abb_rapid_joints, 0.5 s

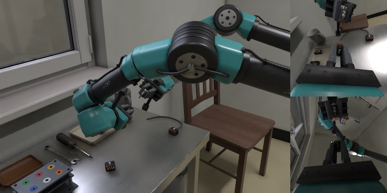R joints -10 68 69 90 78 10, 680 139 939, -4 98 19, -84 7 -54, 15. L joints 13 59 63 53 82 -153, 718 219 885, -2 -96 -26, -86 15 -48, 15. Camera 267 917 1313, 43 -81 -41, -89 -46 -3
T_ROB_R: MoveAbsJ [-10.1,67.9,69.5,89.6,78.0,10.5], vmax, fine, tool0;
T_ROB_R: g_MoveTo 14.8;
T_ROB_L: MoveAbsJ [12.9,59.2,62.6,52.8,82.3,-153.3], vmax, fine, tool0;
T_ROB_L: g_MoveTo 15.1;

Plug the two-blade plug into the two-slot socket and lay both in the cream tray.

T_ROB_R: MoveAbsJ [-10.1,69.7,69.1,94.0,79.0,11.5], vmax, fine, tool0;
T_ROB_R: g_MoveTo 0.0;
T_ROB_L: MoveAbsJ [12.4,58.4,64.6,54.4,81.6,-153.6], vmax, fine, tool0;
T_ROB_L: g_MoveTo 0.1;
